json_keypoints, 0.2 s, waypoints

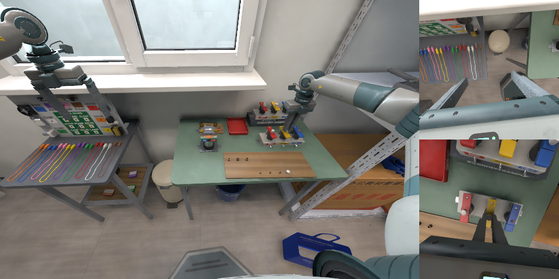R 658 -496 104, 0 0 -100, 0 -100 0, 15. L 626 394 293, 0 0 -100, 0 -100 0, 128. Base. Camera 137 -10 598, 70 -8 -71, -12 -99 0
{"right": {"points": [658.6, -496.3, 224.2, 658.4, -479.1, 104.2, 658.4, -513.7, 104.2]}, "left": {"points": [625.9, 393.8, 412.6, 625.7, 320.0, 292.5, 625.8, 468.0, 292.7]}, "base": [0.0, 0.0, 0.000]}

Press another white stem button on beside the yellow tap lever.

{"right": {"points": [658.8, -496.6, 215.3, 658.3, -486.6, 95.3, 658.3, -507.0, 95.3]}, "left": {"points": [626.2, 394.6, 411.9, 626.2, 320.7, 291.9, 626.3, 468.7, 292.0]}, "base": [-0.5, 0.4, 0.000]}
